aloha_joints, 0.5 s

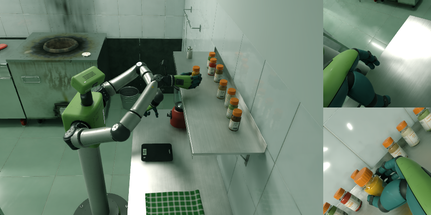R joints 119 18 -77 74 47 -54 138, 685 41 1564, 58 81 -9, 82 -58 7, 35, tips 15 22 124, 21 72 125, 4 72 125, -13 71 121, -28 68 109. L joints 118 42 -113 110 122 -104 -131, 411 229 1102, 21 9 -97, 94 -28 18, 70, tips 15 -4 124, 23 -89 125, 6 -89 125, -10 -40 66, -22 -39 59. Camera 645 -1246 2262, -9 80 -59, 99 13 3
[2.051, 0.738, -1.969, 1.918, 2.131, -1.817, -2.282, 0.73, 0.015, -0.004, 0.124, 0.023, -0.089, 0.125, 0.006, -0.089, 0.125, -0.010, -0.040, 0.066, -0.022, -0.039, 0.059, 2.069, 0.311, -1.351, 1.291, 0.824, -0.937, 2.410, 0.36, 0.015, 0.022, 0.124, 0.021, 0.072, 0.125, 0.004, 0.072, 0.125, -0.013, 0.071, 0.121, -0.028, 0.068, 0.109]

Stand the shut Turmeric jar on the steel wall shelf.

[2.051, 0.738, -1.969, 1.918, 2.131, -1.817, -2.282, 0.73, 0.015, -0.005, 0.124, 0.023, -0.090, 0.125, 0.006, -0.090, 0.125, -0.010, -0.040, 0.065, -0.021, -0.039, 0.060, 2.044, 0.307, -1.354, 1.332, 0.774, -0.952, 2.461, 0.21, 0.016, 0.056, 0.112, 0.021, 0.056, 0.121, 0.005, 0.061, 0.121, -0.012, 0.065, 0.120, -0.028, 0.068, 0.109]
